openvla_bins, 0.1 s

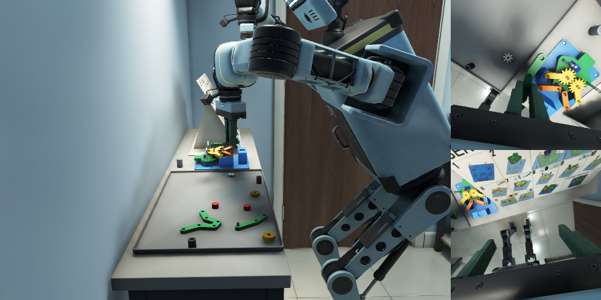R 79 -329 1312, 3 96 27, 5 -27 96, 110. L 17 -29 1082, 3 96 27, -43 -23 87, 12. Base. Camera 1181, -3 -96 -27

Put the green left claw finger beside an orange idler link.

128 128 128 128 128 128 255 132 128 141 127 120 126 1 128 128 128
